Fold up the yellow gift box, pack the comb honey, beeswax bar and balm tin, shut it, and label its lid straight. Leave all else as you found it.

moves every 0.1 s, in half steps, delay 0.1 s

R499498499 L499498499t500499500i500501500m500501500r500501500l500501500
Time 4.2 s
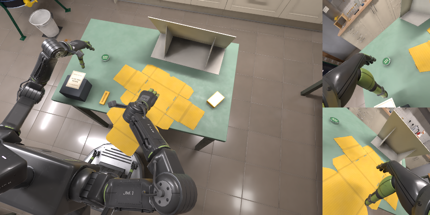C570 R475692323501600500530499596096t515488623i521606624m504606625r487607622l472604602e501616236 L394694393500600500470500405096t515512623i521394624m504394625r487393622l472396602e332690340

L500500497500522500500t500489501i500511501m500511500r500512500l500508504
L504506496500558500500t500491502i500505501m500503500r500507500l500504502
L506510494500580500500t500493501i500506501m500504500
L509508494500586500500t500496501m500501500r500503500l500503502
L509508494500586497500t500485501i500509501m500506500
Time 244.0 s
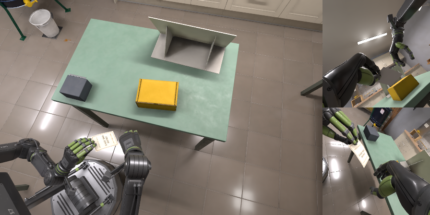C570 R464686275500600500451500587036t515521624i521572625m504572625r488573622l473575609e464664188 L423685275568525569477597488000t516461624i521448626m504450625r487453622l473451609e320724273

B530434560
B530434559
B529435558
B529435558
B528436557
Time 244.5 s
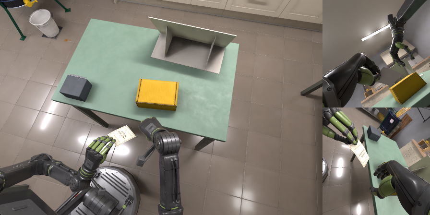C570 R483686289500600500432500573036t515521624i521572625m504572625r488573622l473575609e502664204 L443685279551525582481597483000t516461624i521448626m504450625r487453622l473451609e343724255

B528437556
B527439555
B527440554
B526441553
B525442552
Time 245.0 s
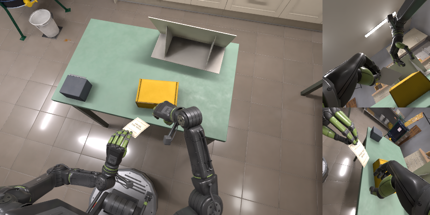C570 R497686306500600500418500557036t515521624i521572625m504572625r488573622l473575609e534664227 L460685288532525591485597479000t516461624i521448626m504450625r487453622l473451609e368724242

B524444550
B524446548
B523448546
B522450545
B521452543
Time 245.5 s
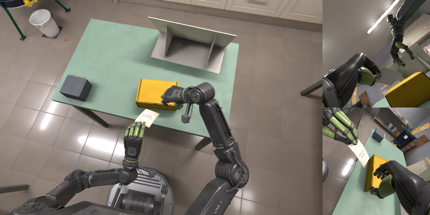C570 R507687322500600500409500541036t515521624i521572625m504572625r488573622l473575609e557664252 L473685298515525596489597476000t516461624i521448626m504450625r487453622l473451609e391724236

B519454541
B518457538
B517459536
B516462534
B515464532
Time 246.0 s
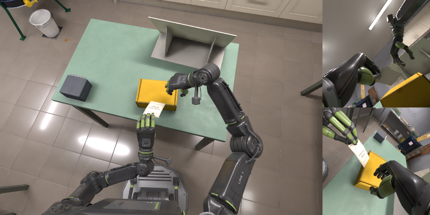C570 R512686336500600500404500527036t515521624i521572625m504572625r488573622l473575609e572664274 L483685307501525597492597475000t516461624i521448626m504450625r487453622l473451609e410724234

B514467529
B513470527
B511473525
B510475522
B508478519
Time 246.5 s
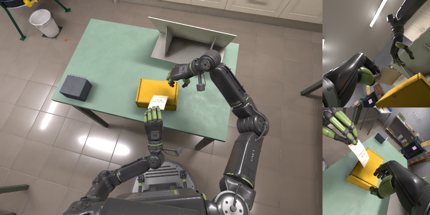C570 R514686346500600500402500517036t515521624i521572625m504572625r488573622l473575609e580664290 L488685315491525596495597474000t516461624i521448626m504450625r487453622l473451609e423724234

B507482516
B506485513
B505488510
B504491508
B502494505
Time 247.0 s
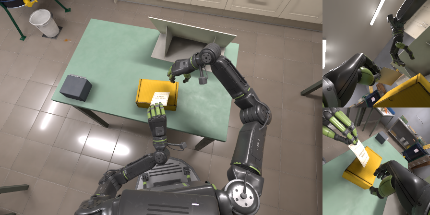C570 R515686351500600500401500513036t515521624i521572625m504572625r488573622l473575609e584664299 L490685318486525596496597474000t516461624i521448626m504450625r487453622l473451609e430724235

hold
hold
hold
hold
hold
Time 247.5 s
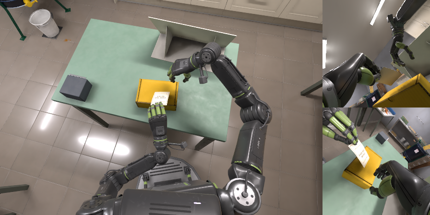C570 R515686351500600500401500512036t515521624i521572625m504572625r488573622l473575609e584664299 L490685318486525596496597474000t516461624i521448626m504450625r487453622l473451609e430724235

hold
hold
hold
R490496490500498500500 L490496532
R485494487 L481496566500498500500
R487496490501498499500 L478496578
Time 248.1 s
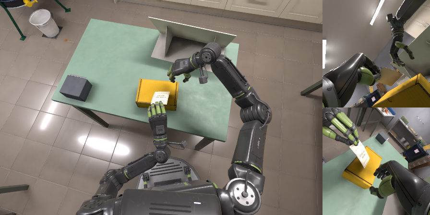C570 R514686350500600500401500512036t515521624i521572625m504572625r488573622l473575609e584664299 L489684323486525596496597474000t516461624i521448626m504450625r487453622l473451609e430722239

L481496572501498499500
L488496542
hold
hold
hold
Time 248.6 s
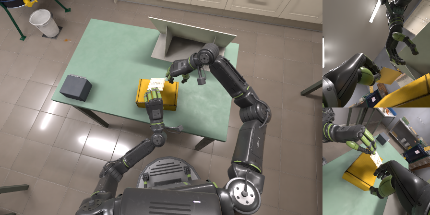C570 R513686350500600500401500511036t515521624i521572625m504572625r488573622l473575609e584664299 L486684336485524596497597475000t516461624i521448626m504450625r487453622l473451609e430720244

hold
L499498499
R497498500
L499498499
hold
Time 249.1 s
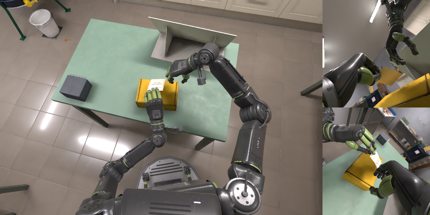C570 R513686350500600500401500511036t515521624i521572625m504572625r488573622l473575609e584664299 L486684336485525596497597475000t516461624i521448626m504450625r487453622l473451609e430720244

hold
R473504501500502500500 L516526490503504520500
R450510507500504500500 L530550482505508537500e473496498
R449512505 L519542485505506526500e479496498
R458510502 L503522492501502507500e492498497
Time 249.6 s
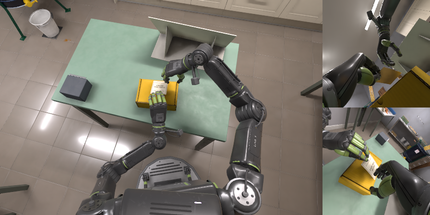C570 R505688351500600500401500513036t515521624i521572625m504572625r488573622l473575609e578665301 L490692334484519597480595478000t516461624i521448626m504450625r487453622l473451609e427720244

R466512503 L500514494
R467514501 L500514494
R467514501 L499514493
R469516500 L497514494500500500500
R473520498 L497512494
